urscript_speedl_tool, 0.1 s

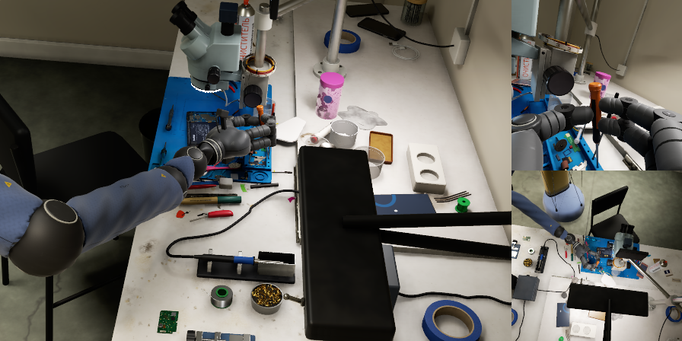R 102 1015 1462, 63 6 78, 77 -21 -60, 5, tips 0 -16 158, 15 12 159, -15 13 161. Camera 1888, 5 62 78, 100 -8 0

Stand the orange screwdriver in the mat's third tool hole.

speedl(in_tool([-0.005, 0.063, -0.004, 0.04, -0.01, 0.56]), a=5)
rq_move(255)
set_thumb([0.000, 0.000, 0.000])
set_index([0.000, 0.000, 0.000])
set_middle([0.000, 0.000, 0.000])
